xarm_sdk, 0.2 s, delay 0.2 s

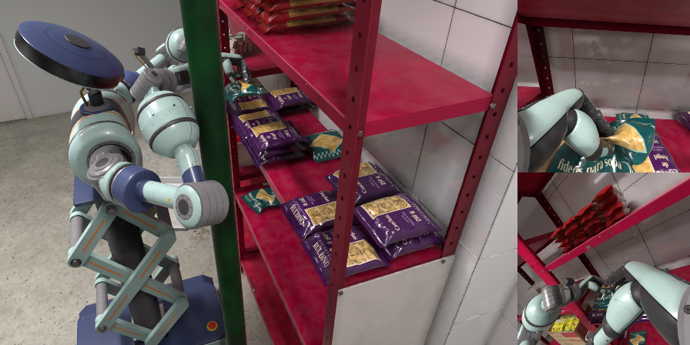R 298 -64 1337, 4 92 -40, 100 -2 6, 96, tips 15 -12 123, 21 106 124, 4 106 125, -13 107 122. L 509 61 1218, 28 -56 -78, -95 -29 -13, 7, tips 15 -28 125, 23 -47 125, 6 -52 125, -10 -43 56. Camera 163 -1188 1792, 24 77 -59, 95 -31 -3
right.set_servo_cartesian([298.4, -63.8, 1337.1, 172.1, -66.2, 96.0])
right.set_gripper_position(850)
right.move_thumb(15.0, -12.0, 123.1)
right.move_index(21.1, 105.6, 124.2)
right.move_middle(3.9, 106.3, 125.3)
right.move_ring(-12.5, 106.7, 121.6)
left.set_servo_cartesian([508.9, 61.2, 1218.2, -170.2, -37.7, -79.1])
left.set_gripper_position(60)
left.move_thumb(14.7, -27.5, 124.7)
left.move_index(23.2, -46.7, 124.5)
left.move_middle(6.5, -51.9, 125.3)
left.move_ring(-9.9, -42.8, 55.7)

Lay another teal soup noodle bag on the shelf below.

right.set_servo_cartesian([298.4, -63.7, 1336.9, 172.0, -66.2, 96.1])
left.set_servo_cartesian([415.5, 22.1, 1209.9, -177.8, -35.8, -89.0])
left.set_gripper_position(1)
left.move_thumb(16.7, -44.7, 120.2)
left.move_index(21.0, -40.2, 122.1)
left.move_middle(5.6, -44.3, 121.3)
left.move_ring(-9.9, -42.2, 56.2)
